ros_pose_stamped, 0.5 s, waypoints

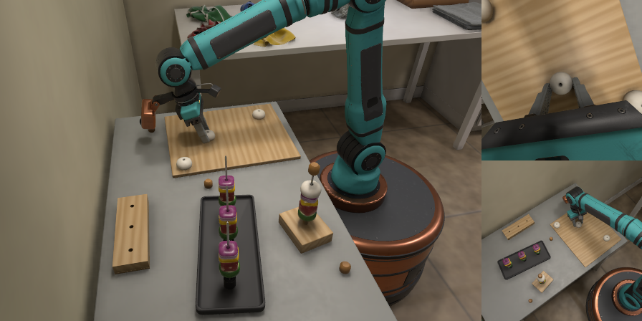R 590 245 30, -31 -5 -95, -14 99 0, 42. Camera 397 1142 660, 8 -78 -63, -100 -9 0
pose: {position: {x: 0.5899, y: 0.2454, z: 0.0298}, orientation: {x: 0.070, y: -0.985, z: 0.012, w: 0.157}}
gripper: {position: 0.0417}

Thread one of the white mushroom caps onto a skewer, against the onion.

pose: {position: {x: 0.5776, y: 0.3007, z: 0.1216}, orientation: {x: 0.070, y: -0.985, z: 0.012, w: 0.156}}
gripper: {position: 0.0363}
